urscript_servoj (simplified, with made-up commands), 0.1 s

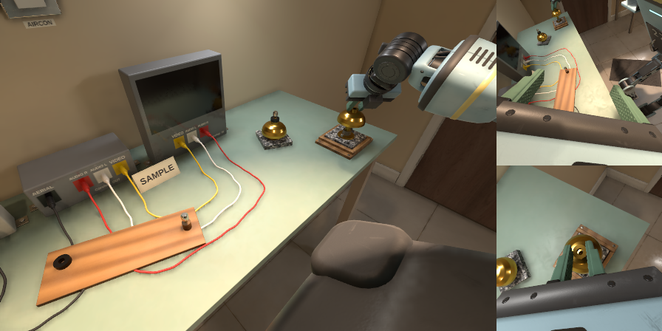R joints 127 104 -85 104 61 -73 -129, 415 -714 924, 41 -48 -78, -76 -65 1, 22. L joints 100 32 -27 106 115 -91 125, 453 90 1083, -17 -85 -51, -81 41 -42, 110. Torso joints 308. Base. Camera 204 -61 1219, 54 -55 -64, -72 -70 0
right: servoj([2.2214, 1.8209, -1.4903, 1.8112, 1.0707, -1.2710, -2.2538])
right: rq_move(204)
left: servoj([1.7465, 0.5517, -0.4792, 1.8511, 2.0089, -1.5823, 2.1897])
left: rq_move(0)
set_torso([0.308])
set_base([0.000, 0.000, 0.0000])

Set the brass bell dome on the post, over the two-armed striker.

right: servoj([2.2219, 1.8209, -1.4892, 1.8119, 1.0705, -1.2722, -2.2537])
right: rq_move(254)
